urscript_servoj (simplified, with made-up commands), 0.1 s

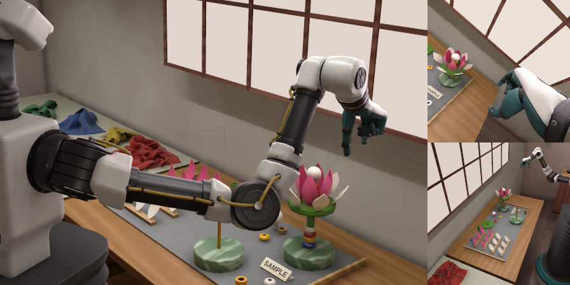R joints 59 55 86 48 -102 6, 494 -564 460, 11 4 -99, 97 -20 10, 39, tips 15 10 124, 15 84 125, 6 43 74, -10 40 66, -22 39 59. Torso joints 393. Base. Camera -786 -948 915, 81 48 -33, 51 -86 1
servoj([1.0212, 0.9524, 1.4969, 0.8430, -1.7828, 0.1042])
rq_move(152)
set_thumb([0.015, 0.010, 0.124])
set_index([0.015, 0.084, 0.125])
set_middle([0.006, 0.043, 0.074])
set_ring([-0.010, 0.040, 0.066])
set_little([-0.022, 0.039, 0.059])
set_torso([0.393])
set_base([0.000, 0.000, 0.0000])

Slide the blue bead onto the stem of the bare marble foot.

servoj([1.0205, 0.9550, 1.5000, 0.8449, -1.7845, 0.1058])
set_base([0.030, 0.028, 0.0639])
